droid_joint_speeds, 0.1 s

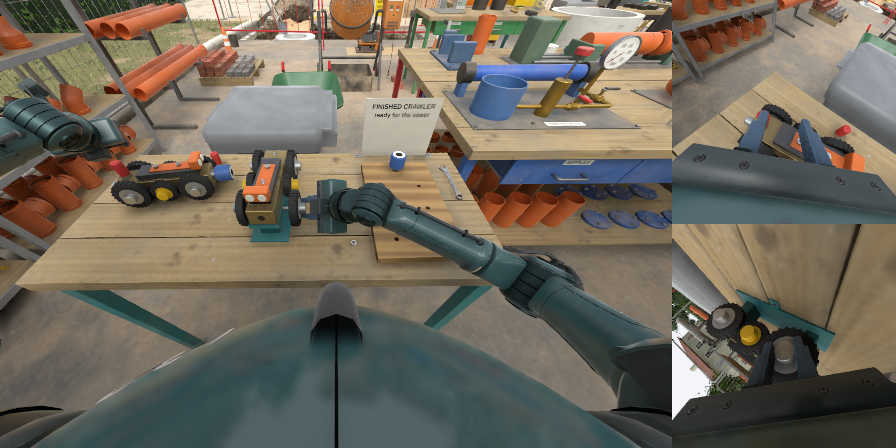R joints 45 22 -63 107 34 -53 -34, 490 71 901, 51 65 -56, -73 -1 -68, 26. L joints 70 72 -68 88 40 -56 -122, 601 545 1005, 71 41 -58, 50 -87 -1, 44. Torso joints 373. Base. Head 0 50. Camera 107 0 1296, 64 0 -77, 0 -100 0

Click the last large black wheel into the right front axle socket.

[0.00, -0.03, -0.01, -0.03, -0.02, 0.00, 0.00, 1.00, 0.00, 0.00, 0.00, 0.00, 0.00, 0.00, 0.00, 0.60, 0.000, 0.000, 0.000, 0.00, 0.00, 0.00]
